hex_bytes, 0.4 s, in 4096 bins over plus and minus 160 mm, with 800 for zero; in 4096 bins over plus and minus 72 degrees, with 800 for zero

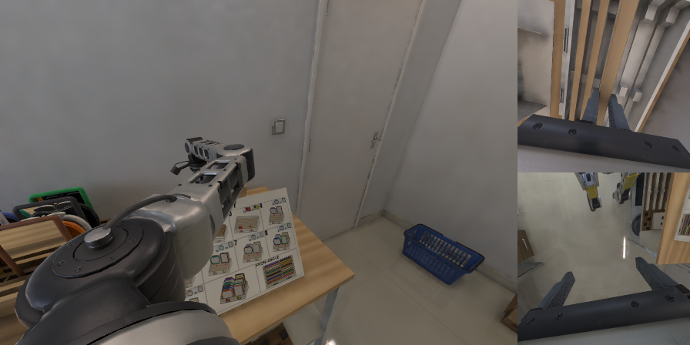R 295 159 -20, 0 100 0, -57 0 82, 110. L -234 388 613, -1 100 -1, -42 0 91, 18. Base. Head 55 25. Camera 563, 0 42 91, 100 0 0

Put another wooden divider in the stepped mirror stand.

8008008008008008000007E38038887FD806807FFF800800800800800
